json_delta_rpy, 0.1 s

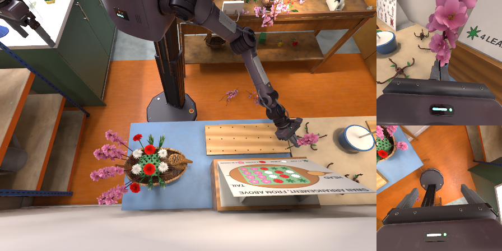R 402 -190 536, 0 -1 -100, 0 -100 1, 110. L 232 889 119, 35 81 -46, 90 -43 -6, 2. Base. Camera 659 493 960, -34 -16 -92, -39 92 -2

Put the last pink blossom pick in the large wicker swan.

{"right": {"position": {"x": -0.5, "y": -0.5, "z": 0.1}}, "left": {"position": {"x": -1.3, "y": -0.5, "z": 0.9}, "grip": 0.00}}
